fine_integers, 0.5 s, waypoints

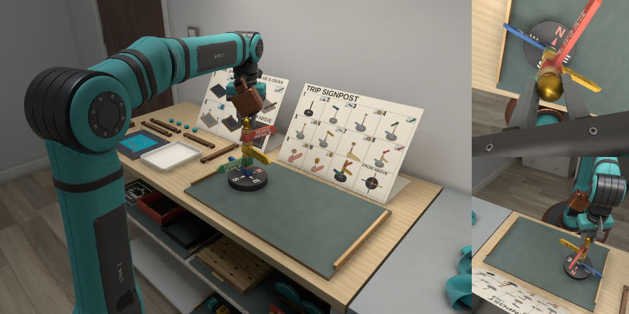R 594 284 225, 0 0 -100, 69 -73 0, 30. Camera 39 -519 624, 47 75 -47, 83 -55 -3
59429,28387,22468,29172,11562,-25,2950

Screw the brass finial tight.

59456,28378,22443,29202,11473,-24,4049
